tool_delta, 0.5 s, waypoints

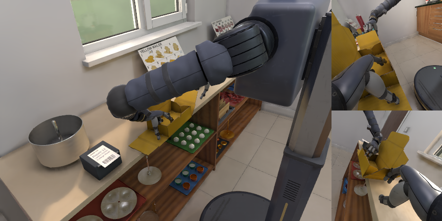R 138 582 1092, -41 86 -31, -82 -49 -30, 42, tips 15 19 124, 24 75 125, 6 75 125, -10 40 66, -21 39 60. L -47 618 840, 42 90 -7, -58 21 -78, 96, tips 15 12 123, 23 -106 124, 6 -106 125, -10 -40 66, -23 -38 60. Base. Camera 1433, -4 52 85, 100 8 0

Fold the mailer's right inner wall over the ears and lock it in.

R528569502510505468499t500500500i500500501m500500500r500500500l500500500 L502504510500503499500t500500501i500500500m500500500r500500504l500500501 B500500500
